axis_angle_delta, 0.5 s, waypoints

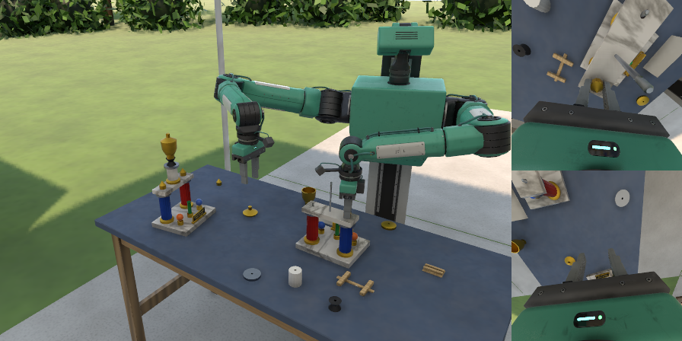R 559 -417 273, 0 0 -100, 94 -33 0, 44. L 525 -108 174, 0 0 -100, -100 -2 0, 24. Base. Camera 1739 16 869, -86 -30 -42, -32 95 -3

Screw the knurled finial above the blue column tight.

right position: 0.0 0.0 0.1
left position: -0.1 0.0 0.0; rotation: 0.00 0.01 -1.00 60.4; gripper: 1.8
base: 0.0 0.0 0.0
